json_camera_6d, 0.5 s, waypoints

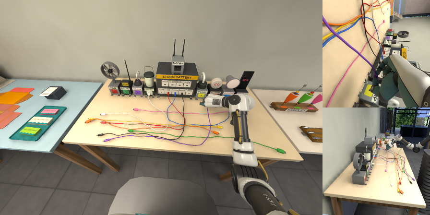R 293 -27 705, 6 -8 100, -100 -5 6, 2, tips 17 34 106, 18 58 108, 6 45 62, -10 43 55, -22 42 50. Base. Camera 582, -1 -68 -74
{"arm": {"position": [0.293, -0.027, 0.705], "rotation": [-0.050, 0.996, 0.078, -0.997, -0.054, 0.058], "gripper": 0.002, "thumb": [0.017, 0.034, 0.106], "index": [0.018, 0.058, 0.108], "middle": [0.006, 0.045, 0.062], "ring": [-0.010, 0.043, 0.055], "little": [-0.022, 0.042, 0.050]}, "base": [0.000, 0.000, 0.000]}

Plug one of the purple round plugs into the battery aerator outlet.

{"arm": {"position": [0.294, -0.027, 0.706], "rotation": [-0.050, 0.996, 0.077, -0.997, -0.055, 0.059], "gripper": 0.000, "thumb": [0.018, 0.044, 0.102], "index": [0.020, 0.049, 0.102], "middle": [0.006, 0.045, 0.062], "ring": [-0.010, 0.044, 0.055], "little": [-0.022, 0.042, 0.050]}, "base": [0.057, 0.086, -0.002]}
